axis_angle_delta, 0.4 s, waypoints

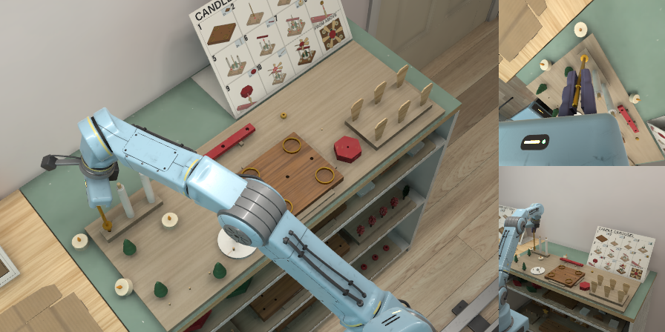R 689 277 196, 14 32 -94, 91 -41 0, 6. Base. Camera -111 452 1400, 44 -32 -84, -65 -76 -5

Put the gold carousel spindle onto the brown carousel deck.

position: -3.5 -4.7 3.3; rotation: -0.76 -0.64 -0.10 0.5; gripper: 0.0
base: 0.0 0.0 0.0
